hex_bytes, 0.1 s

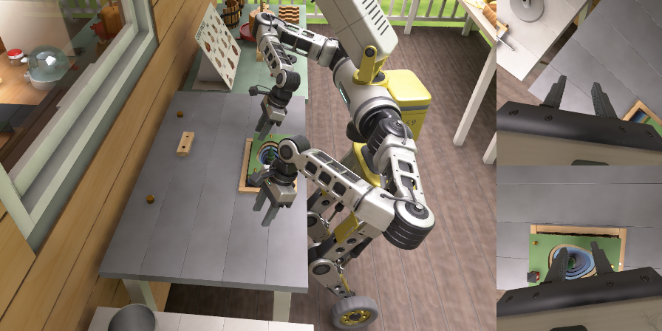R 28 826 1074, -41 91 -7, -17 0 99, 40. L 24 787 679, -35 93 -14, -38 0 92, 45. Base. Camera 956, -1 67 74, 100 2 0

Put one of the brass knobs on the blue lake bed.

8A78ED859800800800A3C800800800800800800977800800800
